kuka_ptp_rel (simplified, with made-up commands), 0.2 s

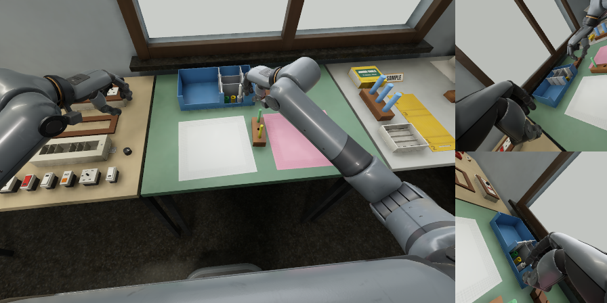R joints 26 36 -27 106 31 -57 10, 654 -137 904, 29 6 -95, 81 51 28, 13, tips 17 32 124, 25 62 125, 6 61 125, -13 40 66. L joints 6 63 -7 129 55 -51 16, 563 237 983, 29 -16 -94, -83 44 -33, 30, tips 17 -23 124, 26 -70 125, 6 -70 124, -13 -41 67. Torso joints 620. Base. Camera 121 -7 1363, 56 -5 -83, -9 -100 0

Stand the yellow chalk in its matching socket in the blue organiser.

R: PTP_REL {A1 -5.42, A2 5.84, A3 1.92, A4 8.06, A5 7.35, A6 0.77, A7 -6.40}
R: GRIP(12.8)
R: SET_ring({ring_x 0.3, ring_y 0.0, ring_z 1.0})
L: PTP_REL {A1 0.03, A2 -0.01, A3 -0.03, A4 0.04, A5 -0.06, A6 -0.04, A7 0.06}
L: GRIP(30.2)
